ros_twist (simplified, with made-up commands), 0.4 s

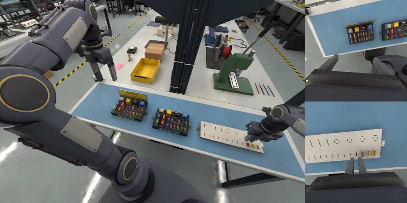R 500 -257 80, 0 0 -100, 27 -96 0, 12. L 298 455 338, 0 0 -100, 0 -100 0, 110. Base. Camera 38 41 651, 56 34 -76, 52 -85 0

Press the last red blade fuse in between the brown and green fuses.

right_twist: {linear: {x: 0.014, y: -0.049, z: -0.099}, angular: {x: 0.00, y: 0.00, z: 0.00}}
right_gripper: {position: 0.012}
left_twist: {linear: {x: 0.000, y: -0.001, z: 0.000}, angular: {x: 0.00, y: 0.00, z: 0.00}}
left_gripper: {position: 0.110}
cmd_vel: {linear: {x: 0.000, y: 0.000}, angular: {z: 0.000}}
